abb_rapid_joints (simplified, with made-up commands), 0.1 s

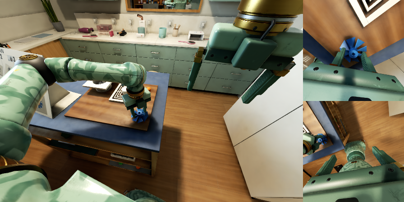R joints 138 22 -91 103 -94 115 -137, 411 -53 1108, 0 0 -100, 0 -100 0, 110. L joints 101 48 -95 119 118 -102 153, 449 191 862, 0 -1 -100, 77 -63 0, 49. Torso joints 229. Base. Camera 190 28 1262, 64 24 -73, 35 -94 0
T_ROB_R: MoveAbsJ [138.3,22.2,-91.4,103.0,-93.8,115.5,-136.7], v10, fine, tool0;
T_ROB_R: g_MoveTo 110.0;
T_ROB_L: MoveAbsJ [101.2,48.3,-94.7,119.2,118.2,-102.1,153.4], v10, fine, tool0;
T_ROB_L: g_MoveTo 48.6;
Set_torso [228.7];
Set_base [0.0,0.0,0.0];

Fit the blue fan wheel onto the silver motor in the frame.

T_ROB_L: MoveAbsJ [101.2,48.3,-94.7,119.2,118.3,-102.1,153.4], v10, fine, tool0;
T_ROB_L: g_MoveTo 8.6;
Set_base [0.0,-0.1,0.0];
